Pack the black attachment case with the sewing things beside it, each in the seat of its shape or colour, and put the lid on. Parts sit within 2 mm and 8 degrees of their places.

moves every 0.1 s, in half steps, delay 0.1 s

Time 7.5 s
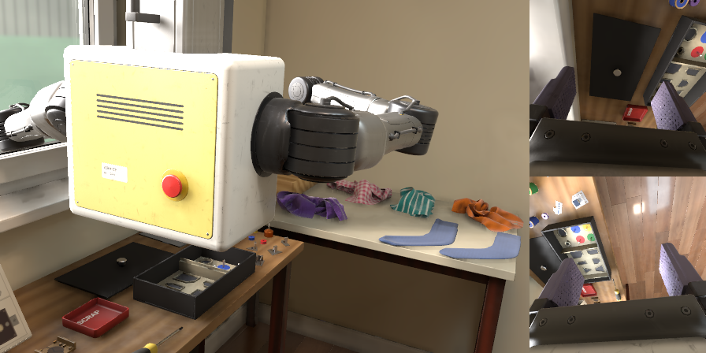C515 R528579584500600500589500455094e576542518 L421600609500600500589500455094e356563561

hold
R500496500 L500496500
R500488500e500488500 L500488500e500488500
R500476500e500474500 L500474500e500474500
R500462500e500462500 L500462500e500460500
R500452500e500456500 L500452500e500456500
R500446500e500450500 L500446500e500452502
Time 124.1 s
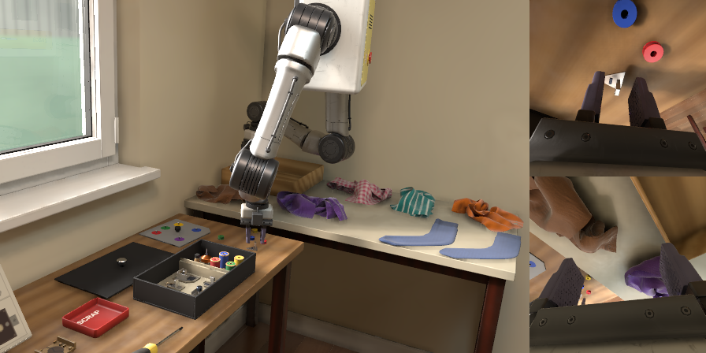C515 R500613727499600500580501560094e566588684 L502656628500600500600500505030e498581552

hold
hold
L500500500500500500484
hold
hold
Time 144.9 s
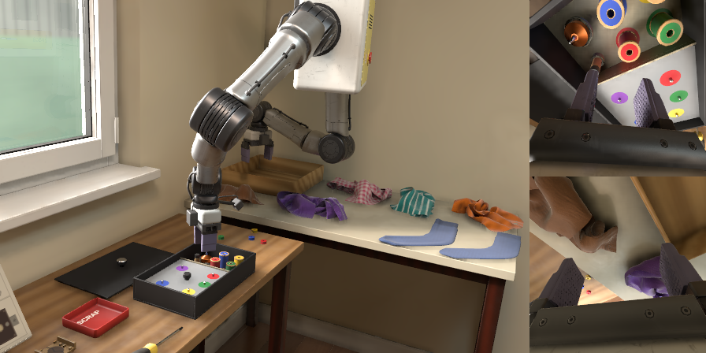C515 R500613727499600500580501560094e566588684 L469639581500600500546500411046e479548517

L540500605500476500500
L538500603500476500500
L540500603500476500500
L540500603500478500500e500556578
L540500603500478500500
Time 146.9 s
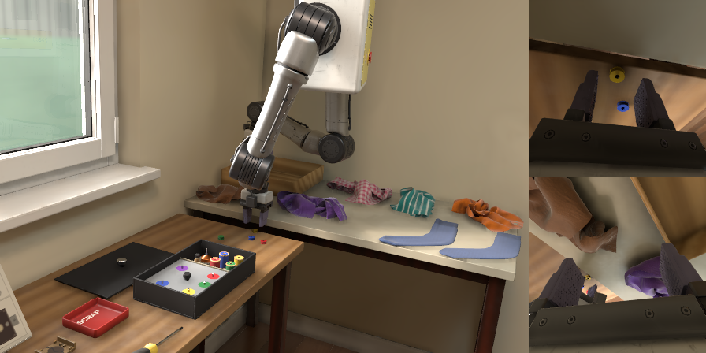C515 R500613727499600500580501560094e566588684 L501653662500600500590500456046e496584584

L500500500
L500504500
L500516500
L500530500500500500484
L500534500
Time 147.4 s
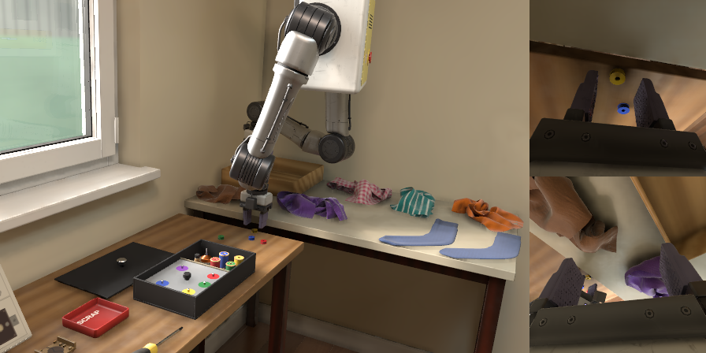C515 R500613727499600500580501560094e566588684 L501656662500600500590500456046e497584585

L500528500
hold
L498504500
L498500500
L498502500500500500470
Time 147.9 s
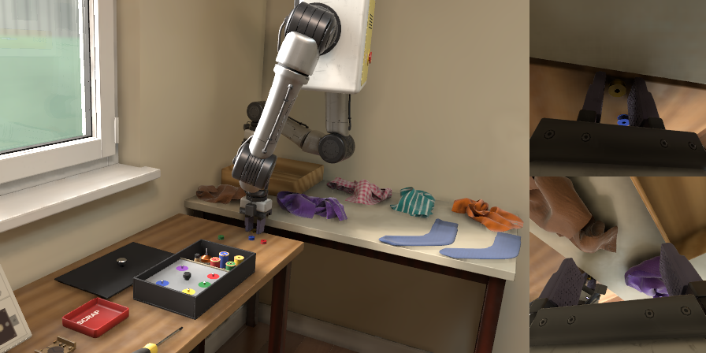C515 R500613727499600500580501560094e566588684 L501659662500600500590500456030e498584586

L500500500
hold
hold
L500492500
L500476498
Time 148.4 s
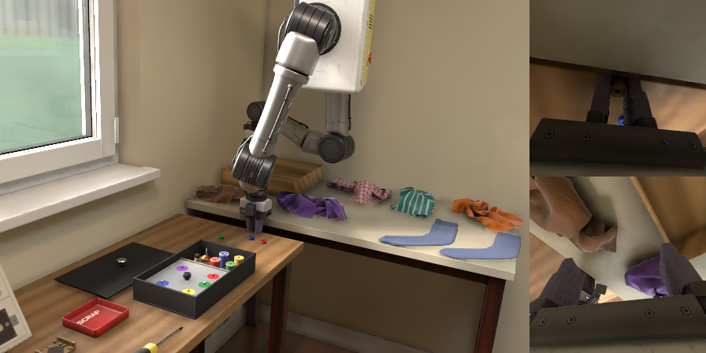C515 R500613727499600500580501560094e566588684 L501659662500600500590500455019e497584586

L498454494
L495436484500498500500
L489428465500494500500
L484434445500492500500
L478446424500490500500e476486420
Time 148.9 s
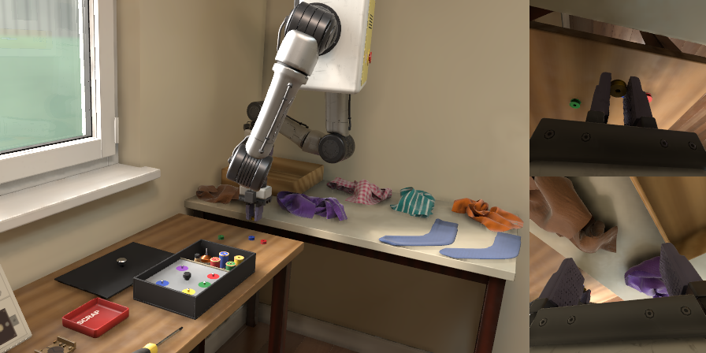C515 R500613727499600500580501560094e566588684 L499644656500600500591500459019e494583575

L475460410500488500500
L470472397500488500500
L470486391500488500500
L468494387498486500500
L468498387498486500500
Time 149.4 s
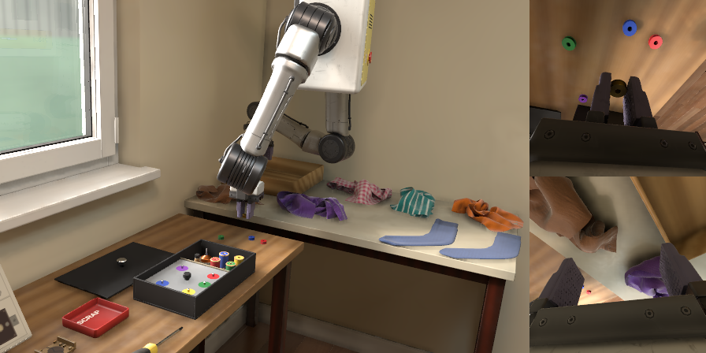C515 R500614727499600500580501560094e566588684 L491637630500600500595500469019e490577550

L466500387500486500500
L466500387500486500500
L468500389500486500500
L468500389500486500500
L466500389500486500500
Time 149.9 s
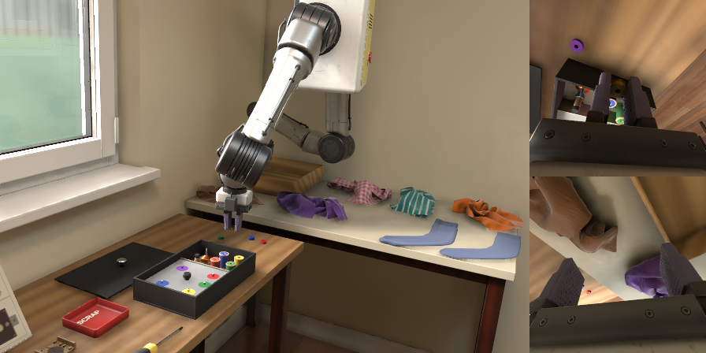C515 R500613727499600500580501560094e566588684 L483637602500600500598500481019e492564525

L468500387500488500500
L468500389500488500500
L468500389500486500500
L466500389500486500500
L466502387498486500500
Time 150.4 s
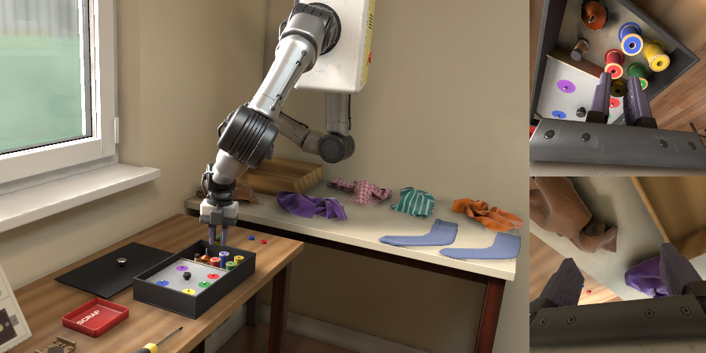C515 R500613727499600500580501560094e566588684 L474637574500600500600500492019e494547507

L466502387498486500500
L468502389500486500500
L468506389500488500500
L468510391500490500500
L471518406500492500500
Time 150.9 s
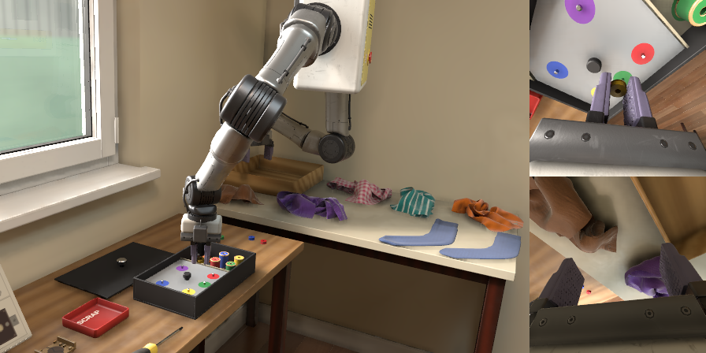C515 R500614727499600500580501560094e566588684 L466638545500600500600500504019e495532498

L478524424
L487528453500498500500
L494526477
L498518496
hold
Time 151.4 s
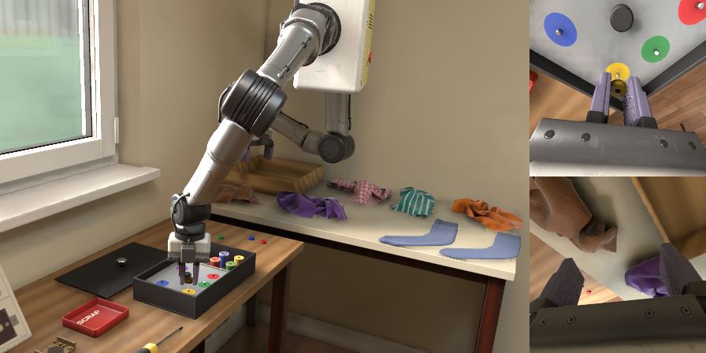C515 R500613727499600500580501560094e566588684 L462644534500600500600500506019e496532498

hold
hold
L500510500
L500520498
L502522500502500500500
L500516500
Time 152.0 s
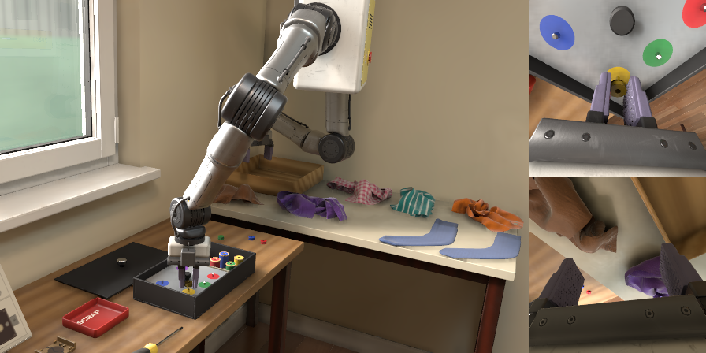C515 R500613727499600500580501560094e566588684 L463647534500600500600500506019e496535499

L500514500
L500512500
L500508500
hold
hold
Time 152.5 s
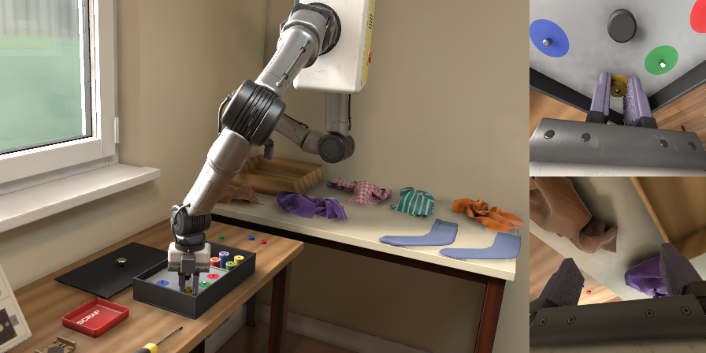C515 R500613727499600500580501560094e566588684 L463650534500600501600500506019e496537500

L500500500500500500517
hold
hold
hold
hold
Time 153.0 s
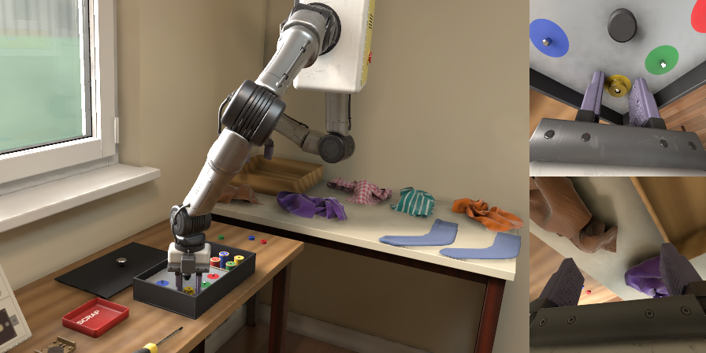C515 R500613727499600500580501560094e566588684 L463650534500600501600500506036e496537500

hold
L500498500
L500484500
L500468500
L500458502498500500500
L503460512498500500510
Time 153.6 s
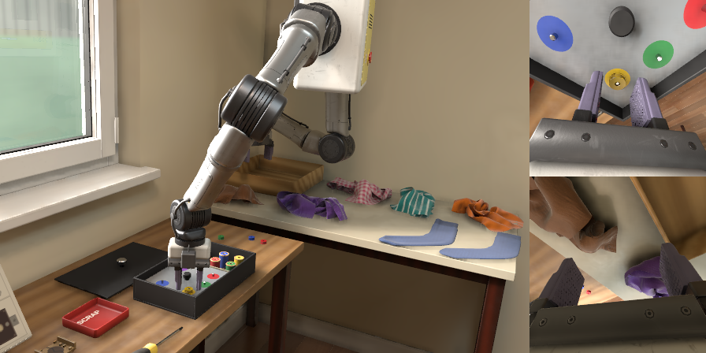C515 R500614727499600500580501560094e566588684 L463645534500600500600500506036e496533498

L511468537
L519478562e494500502
L528488586500496500500
L530492603500492500500
L536498611500488500500
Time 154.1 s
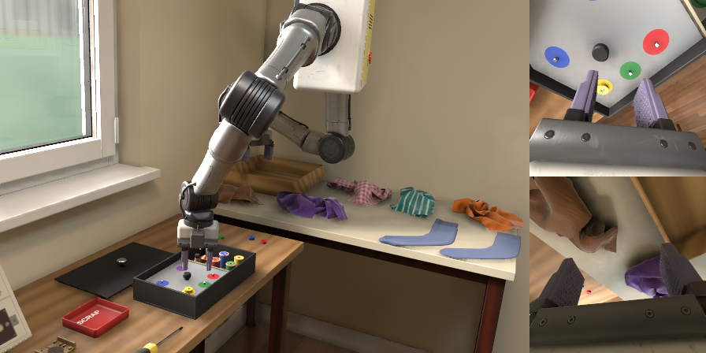C515 R500613727499600500580501560094e566588684 L468639551500600500600500509046e495535500

L536500611500484500500
L536500609500482500500
L536500611502482500500
L536500611502484500500
L536500611500484500500
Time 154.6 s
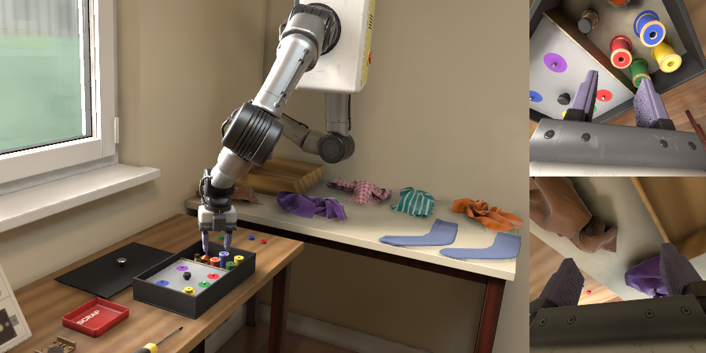C515 R500613727499600500580501560094e566588684 L477639579500600500597500523046e496552510

L534500611500484500500
L534500611500482500500
L536502611500482500500
L536502609500484500500
L536502611500484500500
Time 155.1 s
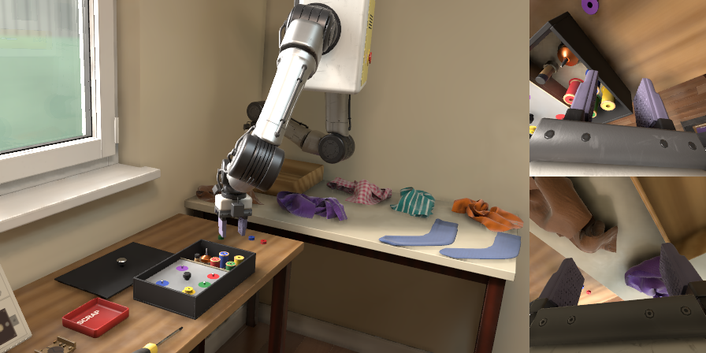C515 R500613727499600500580501560094e566588684 L486639607500600500593500537046e499570529

L534500609500484500500e511554593
L536504611500482500500
L534510609500482500500
L534524603500484498500
L531534595502486500500
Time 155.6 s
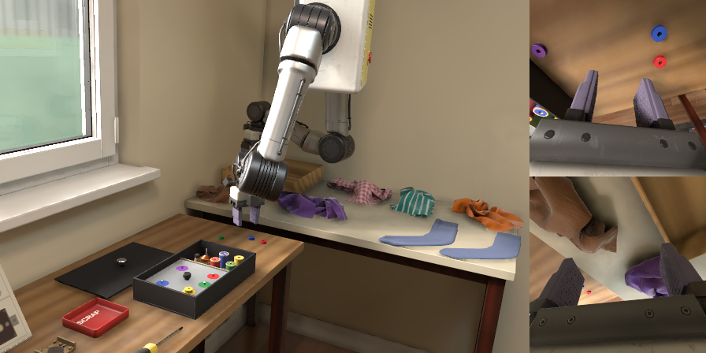C515 R500614727500600500580501560094e566588684 L495642634500600500586500551046e504583554

L523544572502490500500
L515550547
L506542521500498500500
L502528506
hold
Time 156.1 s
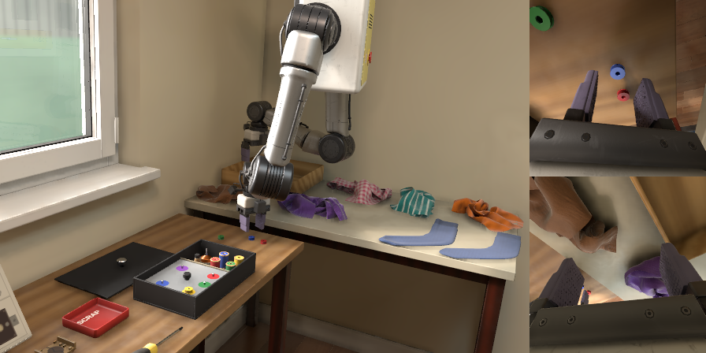C515 R500613727499600500580501560094e566588684 L499652646500600500583500555046e508586567

L500504498
hold
hold
L500516500
L500532500500500500484
L500536500
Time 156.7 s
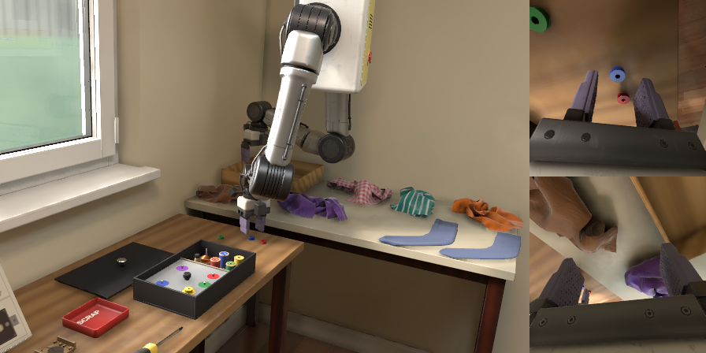C515 R500614727499600500580501560094e566588684 L499655645500600500583500555046e509587567

L500528500
L500516498
hold
L500500500
L498500500500500500470
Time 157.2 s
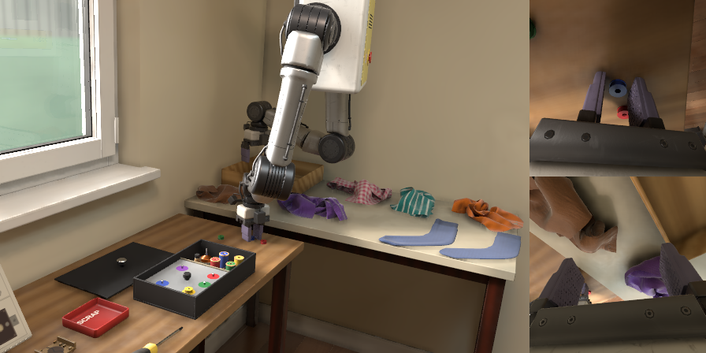C515 R500613727499600500580501560094e566588684 L499659645500600500583500555030e509587568

hold
hold
hold
L500498500
L500484500
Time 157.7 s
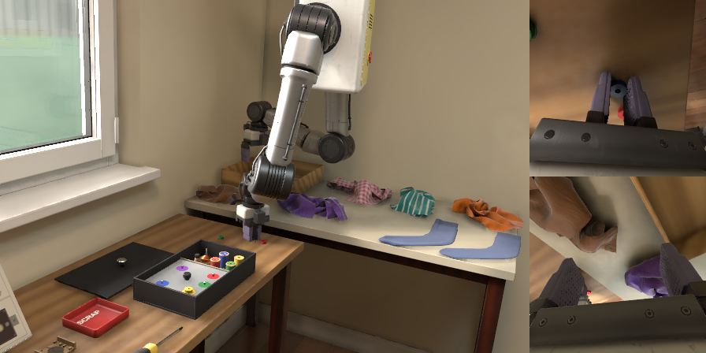C515 R500613727499600500580501560094e566588684 L499659645500600500583500555019e509587568

L500468498e489498489
L495446492
L488432479
L481430462
L474440446
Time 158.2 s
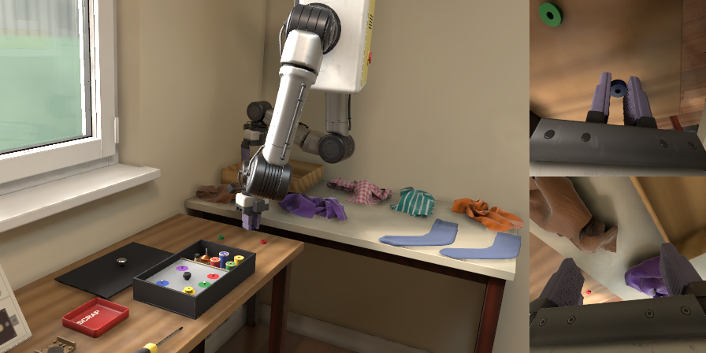C515 R500613727499600500580501560094e566588684 L497646641500600501583500555019e506585561

L463452429
L456464416
L451476406
L451486402
L449494400
